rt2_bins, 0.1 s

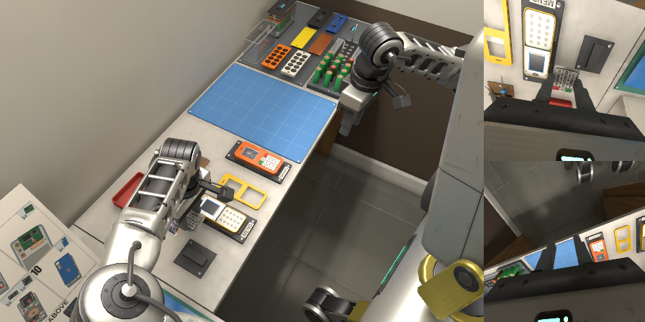R 330 -290 171, 0 0 -100, 0 100 0, 35. L 481 77 62, 1 0 -100, -18 98 0, 38. Base. Camera 160 307 759, 38 -48 -79, -76 -65 3

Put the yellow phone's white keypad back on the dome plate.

0 128 128 128 128 128 128 175 117 113 128 128 128 128 255 128 128 128
